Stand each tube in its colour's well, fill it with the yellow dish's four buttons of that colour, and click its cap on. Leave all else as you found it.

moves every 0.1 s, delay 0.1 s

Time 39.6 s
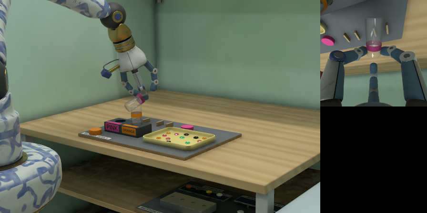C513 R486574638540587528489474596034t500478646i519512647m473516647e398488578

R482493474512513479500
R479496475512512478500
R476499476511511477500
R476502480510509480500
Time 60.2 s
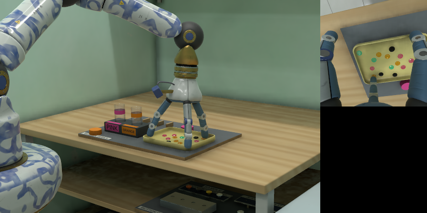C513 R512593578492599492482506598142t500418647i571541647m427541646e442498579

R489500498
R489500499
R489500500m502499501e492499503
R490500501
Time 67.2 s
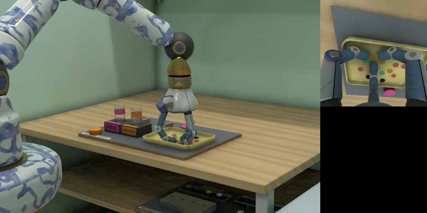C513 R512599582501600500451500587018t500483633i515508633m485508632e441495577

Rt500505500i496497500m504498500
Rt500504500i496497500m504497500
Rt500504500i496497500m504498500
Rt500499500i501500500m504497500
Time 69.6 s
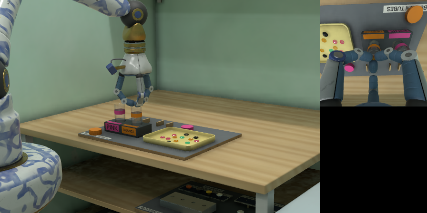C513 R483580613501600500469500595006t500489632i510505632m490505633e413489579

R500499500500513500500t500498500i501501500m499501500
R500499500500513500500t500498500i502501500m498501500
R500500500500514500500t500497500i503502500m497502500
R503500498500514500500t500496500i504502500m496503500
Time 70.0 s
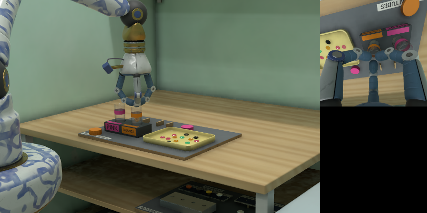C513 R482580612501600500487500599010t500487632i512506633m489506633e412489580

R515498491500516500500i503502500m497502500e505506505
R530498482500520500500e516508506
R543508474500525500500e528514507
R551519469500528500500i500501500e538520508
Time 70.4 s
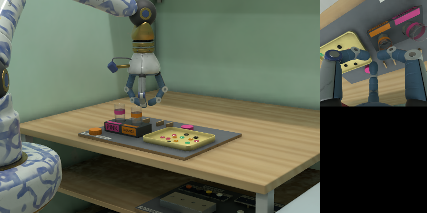C513 R491580607501600500514500599017t500483632i515508633m486508633e415492582

R552528468500529500500e542525508
R550531469500528499500e543527506
R543526474500524499500e537525503
R533517480500519499500e529519500
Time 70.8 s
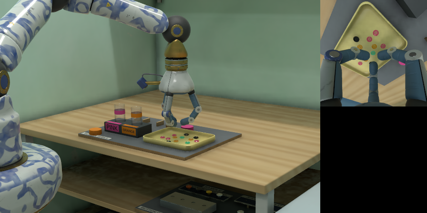C513 R514592593500600500555500583018t500483632i515509633m486508633e437504585

R519508488501511499500
hold
R500500500
hold
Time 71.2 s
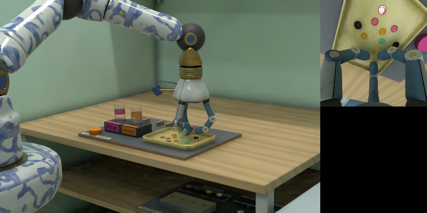C513 R519594590501600501563499577018t500483632i515509633m486508633e441507584

R500500500
hold
R500503500
R499510501
R499513501
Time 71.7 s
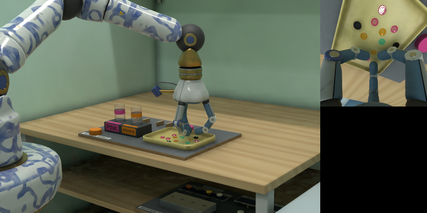C513 R519596590501600501563499578018t500483632i515509633m486508633e441508585

R500510501500499499500
R500505500
R500501500500500500500
R500500500
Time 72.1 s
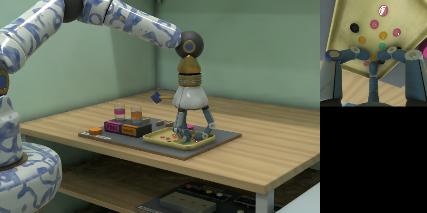C513 R519599590502600501563499578018t500483632i515509633m486508633e441509585

hold
hold
R500501500500498500500t500502500i498499500m502499500
R500501500500497500500t500505500i496497500m504498500
hold
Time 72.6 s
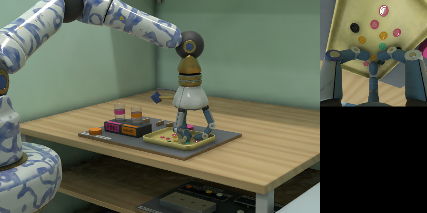C513 R519599590501600500561499579016t500484632i514508632m486508632e441509585

R500501500500499500500t500504500i496497500m504498500
Rt500504500i496498500m504498500
Rt500504500i498499500m504498500
Rt500500499i498499498m502499498
R500499500t500502497i496497496m504497496
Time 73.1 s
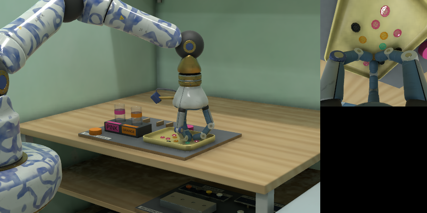C513 R519599590502600500560499580007t500489633i510506633m490506633e441508585

R498496501
R489488507500497500500
R479481513500494500500i495497497m504497497e478488503
R468476519500492500500t500504497i494497496m505497496e469484503
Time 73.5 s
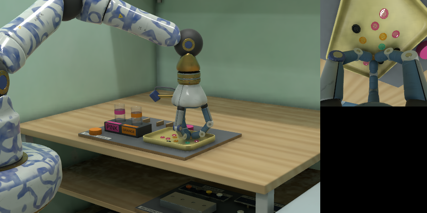C513 R517597591501600501559499581007t500488632i510505632m490506632e439507585

R462473523500491501500e464481500
R458472525499491501500t500505497m506496495
R457473526499492500500
R458476526500492500500
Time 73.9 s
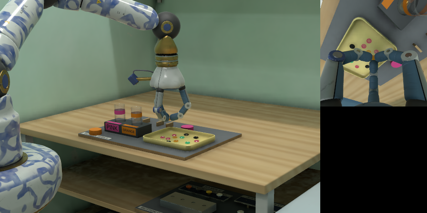C513 R500585602502600500547499588007t500488632i510505632m490506632e420497584

R459481525500491501500e468488495
R467493520500492501500e476496499
R477504514500494501500
R489506507
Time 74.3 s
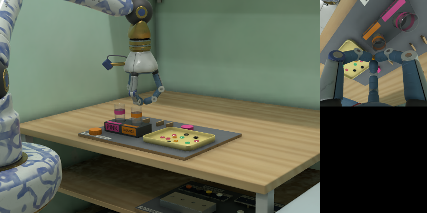C513 R485579611502600501538499593007t500488632i510506632m490506632e411493583

R497503502
hold
hold
R500499500500494500500t500503498i496497497m505497497
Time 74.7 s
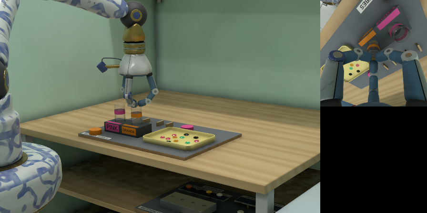C513 R482580613501600501535499594007t500488632i510506632m490506632e409494583

R500499500500488500500t500501499i499499499m502499499
R500499500500486500500t500499500i501500500m499500500
R500500500500486500500t500499500i501501500m499501500
R500500500500486500500t500498500i502501500m498501500
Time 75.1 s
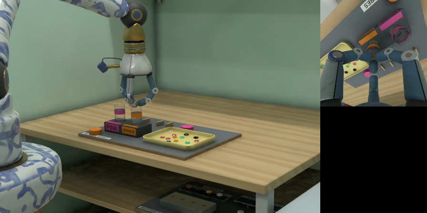C513 R482580613501600501522499597007t500488632i510505632m490506632e410492582

R502499499500487500500t500496500i504503500m496502500
R511495493500490500500m496502500e507499499
R522494486500493500500
R533503479500494499500
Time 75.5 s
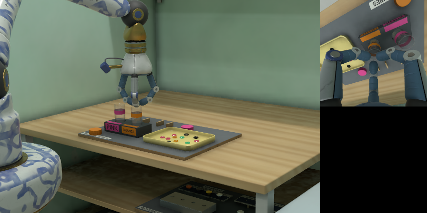C513 R484579612501600501504499600015t500484632i513508632m487507632e412491581

R540514475500493499500
R540525475500493499500t500499501i501500501
R536531477500494500500e533517505
R527530482500495500500e526518505
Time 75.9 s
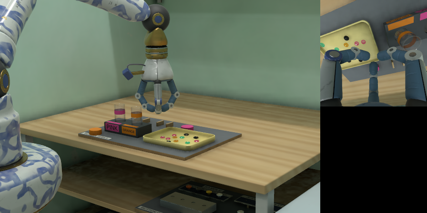C513 R501586601501600500493500600017t500483632i514508632m485508632e429496582

R519523487500497499500
R510512493
R503504498
hold
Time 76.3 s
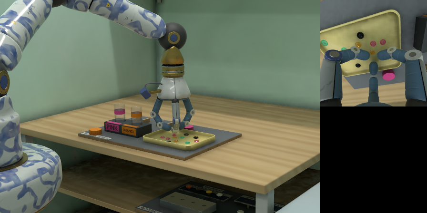C513 R508594596501600500489500599018t500483633i515508633m485508632e434499582

hold
R500506500500497500500
R501512500500495500500
R501512500500496500500
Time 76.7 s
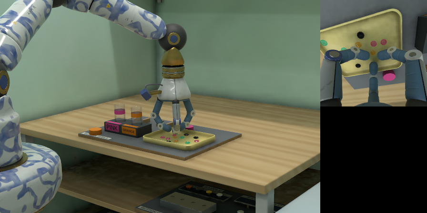C513 R509596596501600500487500599018t500483633i515508633m485508632e435500583

R500507500
hold
hold
R499500500
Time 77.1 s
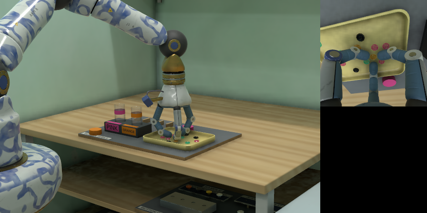C513 R509599596501600500484500599018t500483633i515508633m485508632e435501583

hold
R500500500t500503500i497499500m502499500
Rt500505500i495497500m504498500
R500501500t500505500
Rt500505500i495497500m504498500
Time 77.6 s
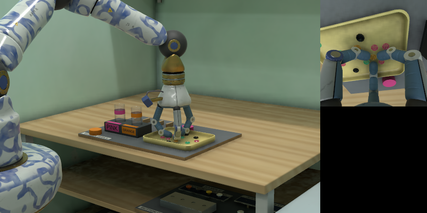C513 R509599596502600500484500599014t500485633i513507633m487508632e435501583

Rt500505500i495497500m504498500
Rt500499500i499500500m501500500
Rt500501498i497498497m503498497
Rt500502497i496497496m505497496
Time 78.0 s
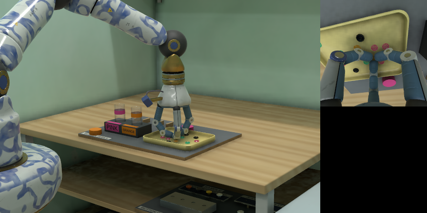C513 R509599596502600500484500599007t500489633i509505634m489506633e435501583

R500499500m504498497
R499494500i496498497
R493483504t500503498i495498497m505497497
R484472510t500504498i494498496m506497496e481486498
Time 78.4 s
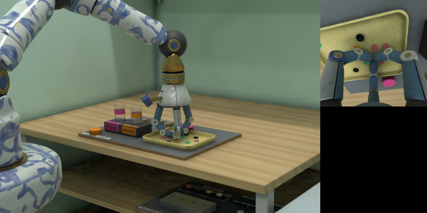C513 R508598596501600500484500599007t500488632i509505632m490506632e435500583

R474463516i494497495e472482497
R467461521500501501500t500505497i493497495m507496495e467481494
R461466524e466483494
R459476526e467488495
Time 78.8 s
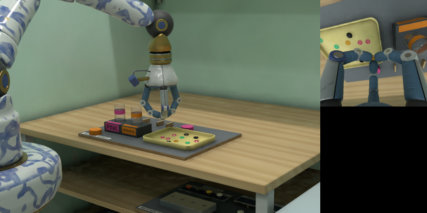C513 R498584603502600501485499599007t500489632i509505632m489506632e424493581

R464492523499501500500
R474505516
R486507509
hold
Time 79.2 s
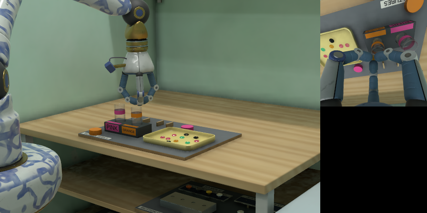C513 R484579612502600500486500599007t500489632i509505632m489506632e412490580

hold
hold
R500499500t500502499i496498498m504498498
Rt500501500i499500500m501500500
R500498500t500499500i501501500m499500500
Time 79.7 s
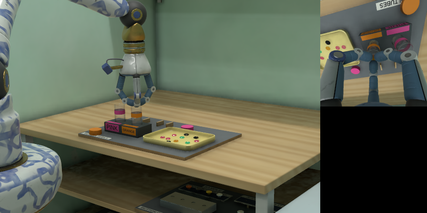C513 R483580613501600500486500599007t500489632i509505633m489506633e412490580

Rt500498500i502501500m498501500
R500498500t500497500i503501500m497501500
R502498498t500496500i505503500m496502500
R511497489t500496500
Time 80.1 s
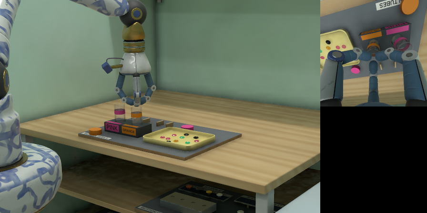C513 R483579613501600500486500599011t500486633i511506633m487507633e412490580

R522498478500501500500m499501500
R532509469e523502500
R538521464500501500500e530509504
R540530463500502500500e534513504
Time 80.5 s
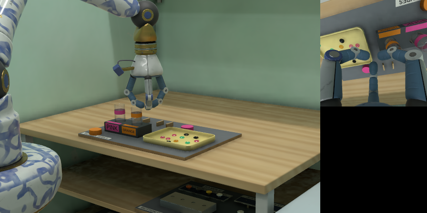C513 R493581603501600500487500599018t500483633i515509633m485508633e418489579

R537531464e535515503
R530525470
R523517478
R514508487
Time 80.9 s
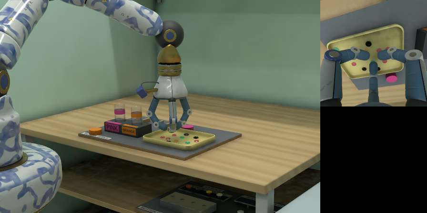C513 R508594588501600500489500599018t500483632i515509633m486508633e434496580

R505503495
hold
R499499500500501500500
R500499500
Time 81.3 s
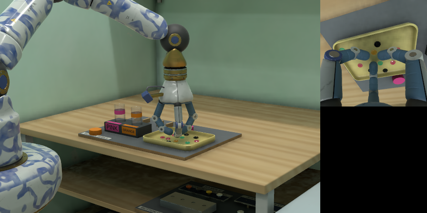C513 R509595587501600500489500599018t500483632i515509633m486508633e435496580

hold
R500501500
R500507500
R500512500
R500511500
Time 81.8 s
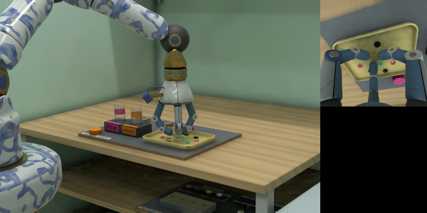C513 R509596587501600500489500599018t500483632i515509633m486508633e436497580

R500507500
hold
hold
hold
